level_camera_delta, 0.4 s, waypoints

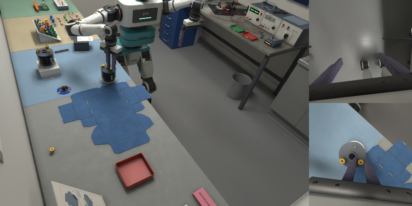R -182 830 1189, 0 100 0, 87 0 -49, 28. L 315 713 1400, 0 100 0, -86 0 -50, 128. Base. Camera 948, 8 68 73, 99 -11 0

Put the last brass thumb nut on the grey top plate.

R500490500500500500500 L500500500 B500500500
